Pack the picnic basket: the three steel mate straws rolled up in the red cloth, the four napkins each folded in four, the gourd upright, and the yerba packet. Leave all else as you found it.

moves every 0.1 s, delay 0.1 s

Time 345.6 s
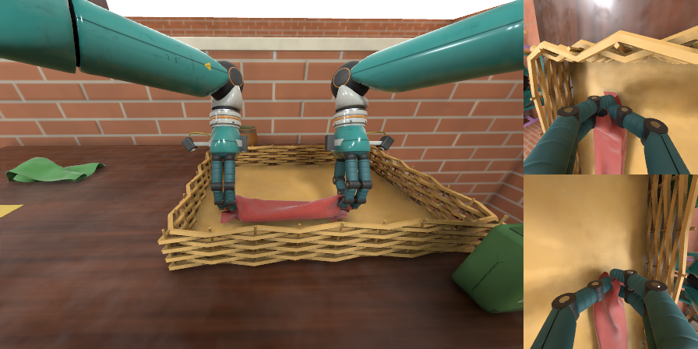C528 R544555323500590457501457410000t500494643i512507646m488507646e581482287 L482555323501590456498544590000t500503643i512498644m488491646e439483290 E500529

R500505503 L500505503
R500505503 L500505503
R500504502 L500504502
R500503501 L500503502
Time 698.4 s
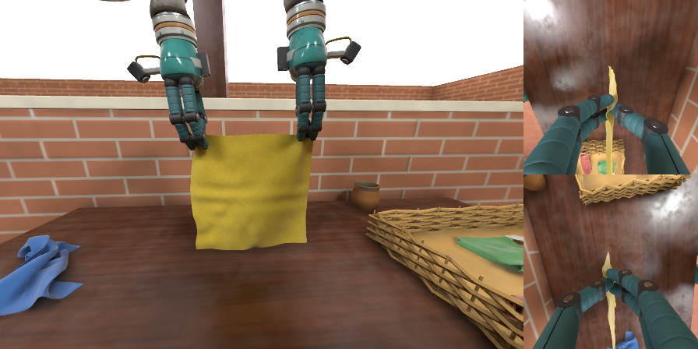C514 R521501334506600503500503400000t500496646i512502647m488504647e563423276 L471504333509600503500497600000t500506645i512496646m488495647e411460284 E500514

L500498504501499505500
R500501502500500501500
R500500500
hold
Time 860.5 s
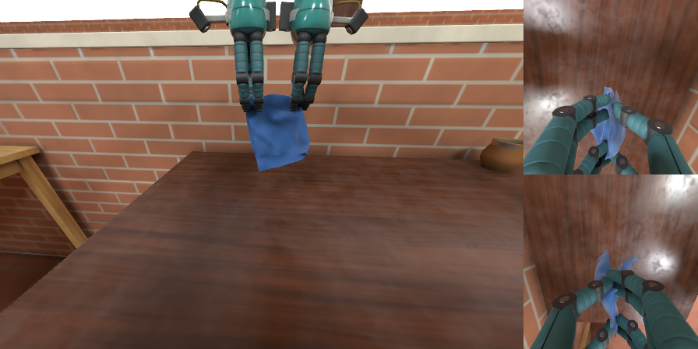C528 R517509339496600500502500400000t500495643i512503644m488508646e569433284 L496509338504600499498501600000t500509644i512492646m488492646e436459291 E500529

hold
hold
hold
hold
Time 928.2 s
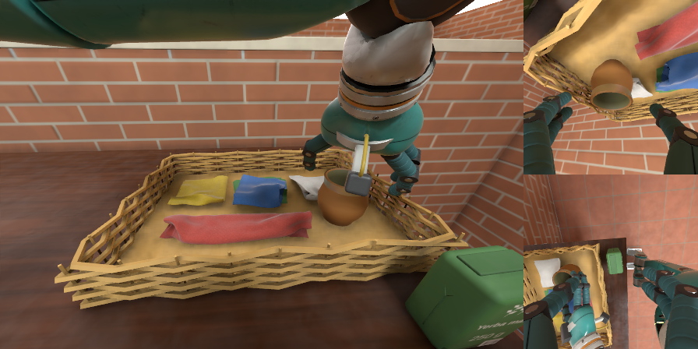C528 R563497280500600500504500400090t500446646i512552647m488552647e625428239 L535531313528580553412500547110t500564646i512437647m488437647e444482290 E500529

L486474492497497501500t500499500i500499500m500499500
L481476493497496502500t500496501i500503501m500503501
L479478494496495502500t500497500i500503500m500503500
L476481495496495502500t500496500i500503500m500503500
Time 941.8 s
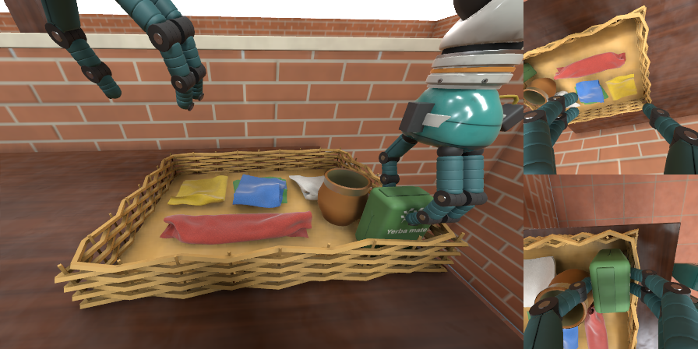C528 R552539303500600499507499400046t500468645i512531646m488531646e607441270 L468502307506594534403497526090t500554645i512447647m488447647e392463275 E500529

Rt500498500i500502500m500502500
Rt500498500i500503500m500503500
hold
Rt500496500i500504500m500504500
Rt500494500i500506500m500506500
hold
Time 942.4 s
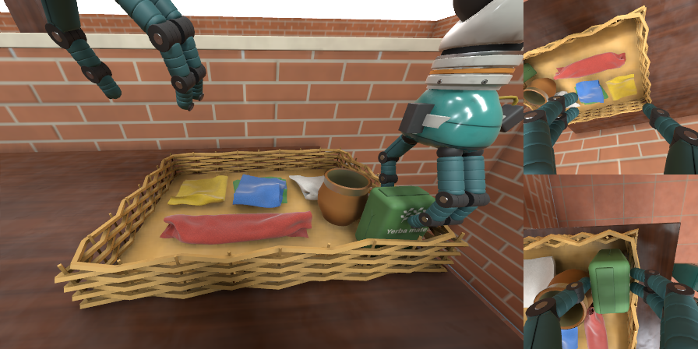C528 R552539303500600499507499400055t500464645i512535646m488535646e607441270 L468502307506594534403497526090t500554645i512447647m488447647e392463275 E500529

R500500500
hold
hold
R500494500t500499500 L499499499t500501500
R500487500t500498500i500501500m500501500 L497499499t500503500i500498500m500498500
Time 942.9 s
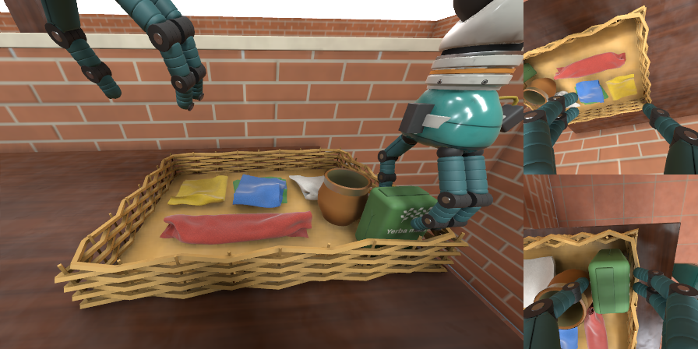C528 R552539303500600499507499400062t500460645i512539646m488539646e607441270 L468502307506594534403497526090t500554645i512447647m488447647e392463275 E500529

R500480500501500500500 L495499498
R500475499t500496500i500504500m500504500 L493498496t500504500i500496500m500496500
R500473499t500495500i500505500m500505500 L491497495
R501473500500499500500t500497500 L490498495t500503500i500497500m500497500
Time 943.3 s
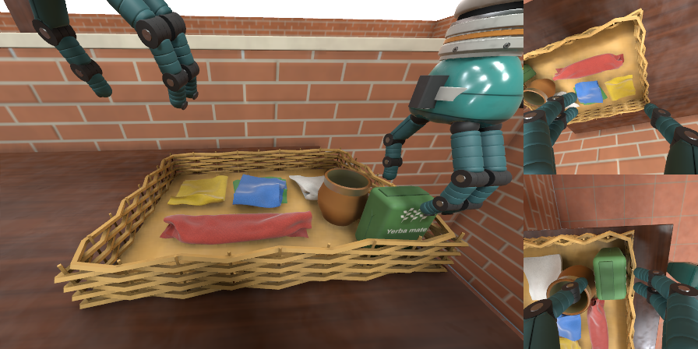C528 R553531303500600500507500400066t500458645i512540646m488541646e609437267 L466501306506594534403497526095t500557645i512445647m488445647e391462273 E500529

R503473500t500493500i500507500m500507500 L488498494t500504500i500496500m500496500
R505473500t500497500i500504500m500504500 L486497493t500503500i500497500m500497500
R506473500t500490500i500510500m500510500e505488488 L486496493t500505500i500494500m500494500
R507474499t500497500i500503500m500503500e506489487 L486496493t500503500i500497500m500497500
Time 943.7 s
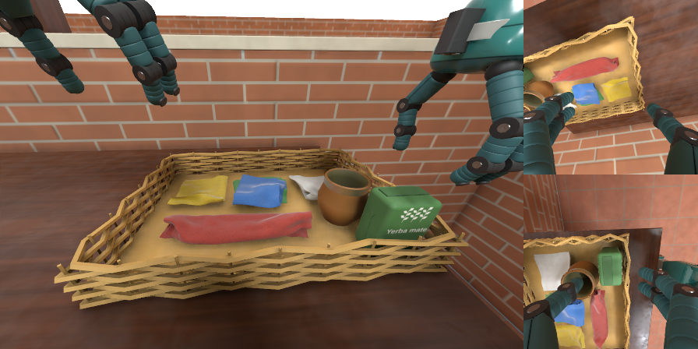C528 R554519303500600501508501400079t500452645i512547646m488547646e611433262 L460500303506594534403497526104t500561645i512440647m488440647e385461269 E500529

R510476497t500490500i500510500m500510500e508492486 L486497493t500506500i500494500m500494500
R512477495t500498500i500502500m500502500 L487497494t500503500i500497500m500497500
R514479491t500491500i500509500m500509500 L488498494t500506500i500494500m500494500
R515479490t500497500i500502500m500502500 L488496494t500502500i500498500m500498500
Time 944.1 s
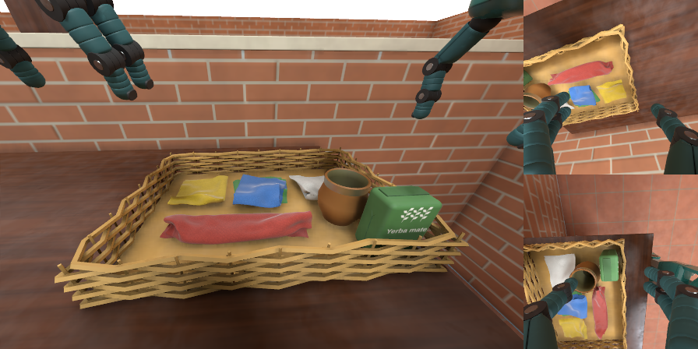C528 R558508301500600500508500400095t500444646i512555646m488555647e615429256 L454499300507594534403497526116t500567645i512434647m488434647e380460263 E500529

R516482488t500491500i500509500m500509500 L489497494t500506500i500494500m500494500
R517484488t500496500i500502500m500502500 L490498495t500503500i500497500m500497500
R514487490t500491500i500509500m500509500 L492498496t500504500i500496500m500496500
R510492493t500489500i500512500m500512500 L494498497
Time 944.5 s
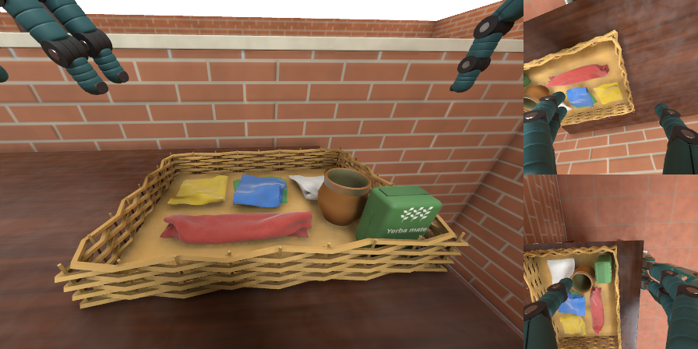C528 R565499297500600501508501400109t500436646i512562647m488562647e621428247 L449497298507594534403497526126t500573645i512428647m488428647e376458257 E500529

R505497496t500491500m500510500 Lt500502500
Rm500505500 L499500500
Rm500501500
hold
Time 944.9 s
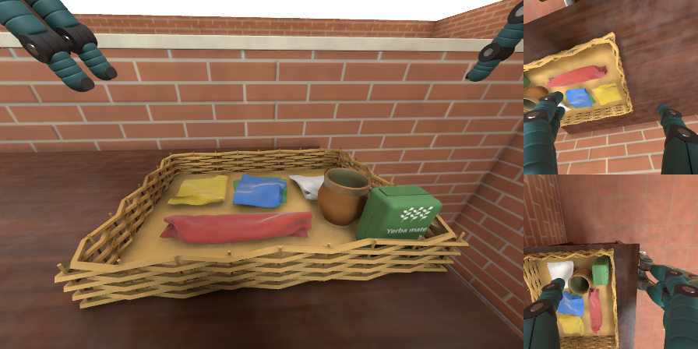C528 R568497294500600500508500400127t500425646i512574647m488574647e623429244 L448497297507594534403497526126t500575645i512426647m488426647e375457255 E500529

hold
hold
hold
hold
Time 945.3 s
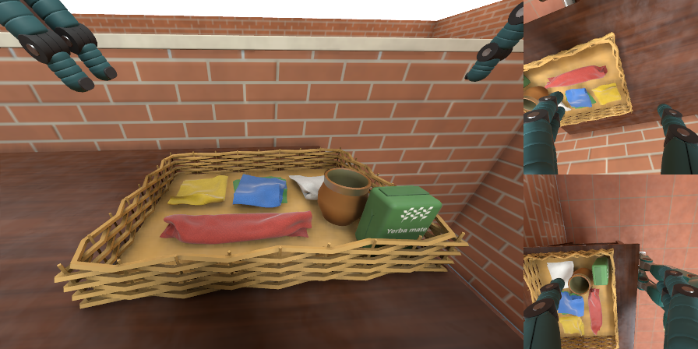C528 R568497294500600500508500400127t500425646i512574647m488574647e623429244 L448497297506594534403497526126t500575645i512426647m488426647e375457255 E500529

hold
hold
hold
hold
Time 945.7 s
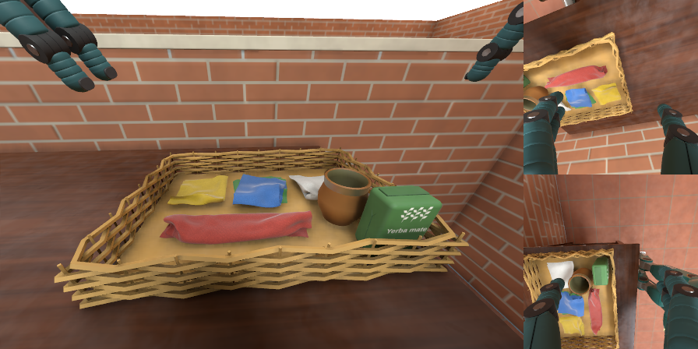C528 R568497294500600500508500400127t500425646i512574647m488574647e623429244 L448497297506594534403497526126t500575645i512426647m488426647e375457255 E500529

done
